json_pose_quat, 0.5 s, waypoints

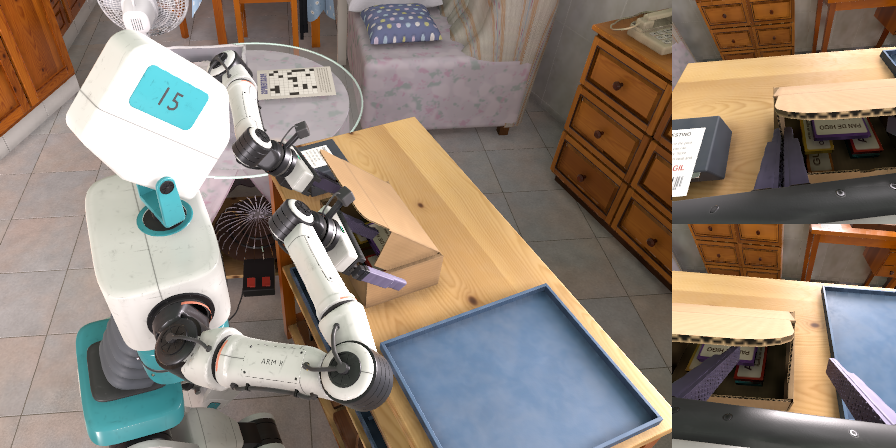R 457 -145 977, 73 1 -68, -4 -100 -5, 128. L 454 79 977, 73 0 -68, 5 -100 5, 2. Base. Camera 66 -832 1856, 27 65 -71, 92 -38 0
{"right": {"position": [0.457, -0.145, 0.977], "rotation": [0.016, -0.916, 0.029, -0.400], "gripper": 0.128}, "left": {"position": [0.454, 0.079, 0.977], "rotation": [0.013, 0.916, 0.035, 0.400], "gripper": 0.002}, "base": [0.000, 0.000, 0.000]}

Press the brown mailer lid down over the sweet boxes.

{"right": {"position": [0.433, -0.151, 1.002], "rotation": [0.036, -0.918, -0.012, -0.396]}, "left": {"position": [0.455, 0.080, 0.977], "rotation": [0.015, 0.918, 0.033, 0.395], "gripper": 0.004}}
